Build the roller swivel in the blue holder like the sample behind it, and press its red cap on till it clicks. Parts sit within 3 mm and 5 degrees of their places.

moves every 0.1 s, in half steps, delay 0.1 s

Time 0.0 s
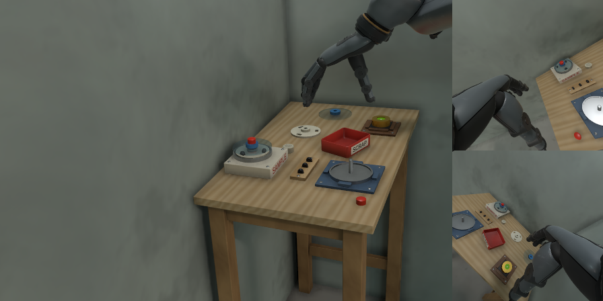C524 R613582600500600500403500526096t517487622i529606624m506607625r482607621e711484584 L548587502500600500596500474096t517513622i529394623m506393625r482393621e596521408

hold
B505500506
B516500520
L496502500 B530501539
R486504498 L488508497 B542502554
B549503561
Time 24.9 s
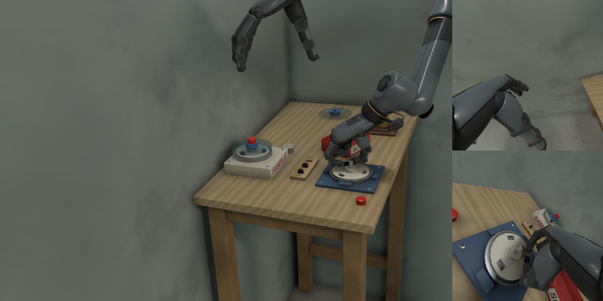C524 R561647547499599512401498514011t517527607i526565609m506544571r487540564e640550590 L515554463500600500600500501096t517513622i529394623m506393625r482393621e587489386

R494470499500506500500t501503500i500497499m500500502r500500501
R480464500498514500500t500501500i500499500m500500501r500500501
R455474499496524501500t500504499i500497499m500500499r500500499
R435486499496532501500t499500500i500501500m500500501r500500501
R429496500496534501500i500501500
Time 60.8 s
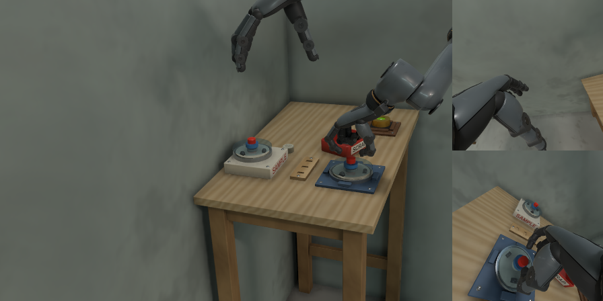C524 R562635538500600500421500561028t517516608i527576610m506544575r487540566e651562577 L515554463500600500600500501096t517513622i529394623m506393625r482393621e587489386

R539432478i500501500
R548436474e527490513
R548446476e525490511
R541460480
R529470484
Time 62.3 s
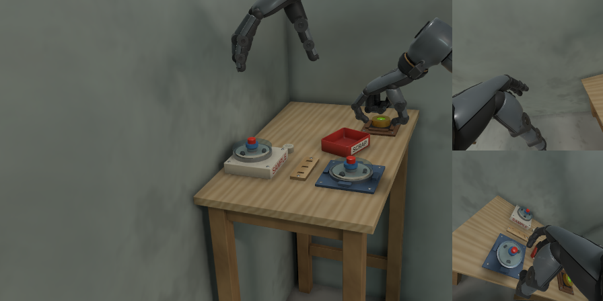C524 R577614531500600500421500561032t517513609i527579611m506544575r487540566e660559580 L515554463500600500600500501096t517513622i529394623m506393625r482393621e587489386

hold
hold
hold
hold
hold
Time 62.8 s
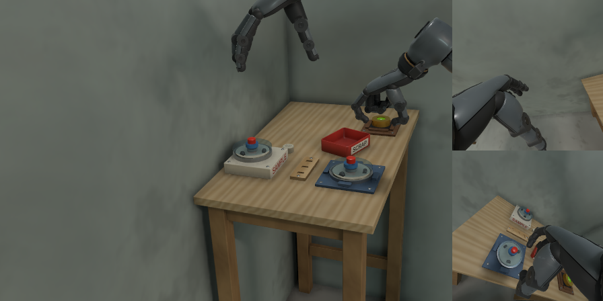C524 R577614531500600500421500561032t517513609i527579611m506544575r487540566e660559580 L515554463500600500600500501096t517513622i529394623m506393625r482393621e587489386

done
